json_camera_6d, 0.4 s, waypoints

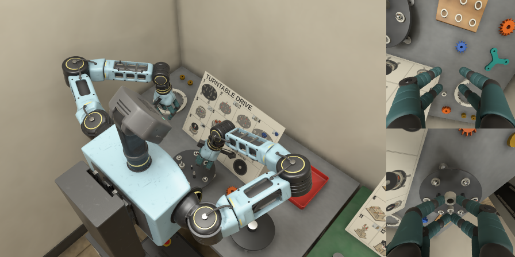R 36 126 1397, -29 52 80, -25 77 -59, 15, tips 19 -16 130, 19 15 131, -19 6 127, -19 -6 127. L -110 -69 1528, 4 61 79, -87 -37 33, 31, tips 18 23 131, 19 -24 131, -19 -23 131, -19 23 131. Base. Camera 1310, -4 -61 -79
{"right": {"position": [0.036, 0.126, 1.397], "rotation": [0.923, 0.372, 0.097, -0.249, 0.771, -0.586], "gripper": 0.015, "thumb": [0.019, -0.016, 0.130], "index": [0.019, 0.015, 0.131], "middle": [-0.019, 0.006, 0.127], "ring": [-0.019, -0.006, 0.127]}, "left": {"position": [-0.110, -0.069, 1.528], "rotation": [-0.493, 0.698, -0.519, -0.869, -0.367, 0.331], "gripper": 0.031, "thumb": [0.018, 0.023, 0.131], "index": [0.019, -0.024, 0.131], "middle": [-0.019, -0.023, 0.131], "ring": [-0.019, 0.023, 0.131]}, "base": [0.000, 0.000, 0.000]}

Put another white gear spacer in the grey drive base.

{"right": {"position": [-0.010, 0.142, 1.384], "rotation": [0.923, 0.373, 0.099, -0.249, 0.770, -0.587], "gripper": 0.001, "thumb": [0.019, -0.006, 0.127], "index": [0.019, -0.001, 0.125], "middle": [-0.019, 0.001, 0.125], "ring": [-0.019, -0.001, 0.125]}, "left": {"position": [-0.110, -0.069, 1.528], "rotation": [-0.493, 0.699, -0.518, -0.869, -0.367, 0.331], "gripper": 0.030, "thumb": [0.018, 0.024, 0.131], "index": [0.019, -0.023, 0.131], "middle": [-0.019, -0.023, 0.131], "ring": [-0.019, 0.023, 0.131]}, "base": [0.000, 0.000, 0.000]}
